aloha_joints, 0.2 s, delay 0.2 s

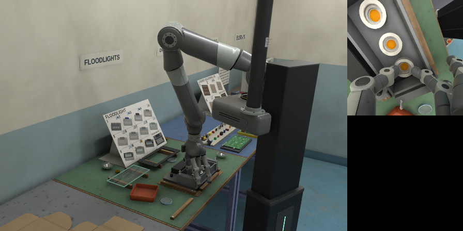R joints -52 64 -16 138 135 28 79, 277 135 66, -2 -1 -100, -99 12 2, 22, tips 0 -23 176, 30 94 177, 0 23 178, -30 98 176. Torso joints 989. Base. Camera -852 1114 830, 76 -57 -31, -59 -81 4
[-0.901, 1.114, -0.274, 2.414, 2.364, 0.490, 1.376, 0.14, 0.000, -0.023, 0.176, 0.030, 0.094, 0.177, 0.000, 0.023, 0.178, -0.030, 0.098, 0.176, 0.989, 0.000, 0.000, 0.000]

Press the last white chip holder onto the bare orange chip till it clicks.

[-0.873, 1.134, -0.256, 2.395, 2.372, 0.487, 1.409, 0.05, 0.000, -0.012, 0.172, 0.030, 0.094, 0.177, 0.000, 0.004, 0.171, -0.030, 0.098, 0.176, 0.989, 0.000, 0.000, 0.000]
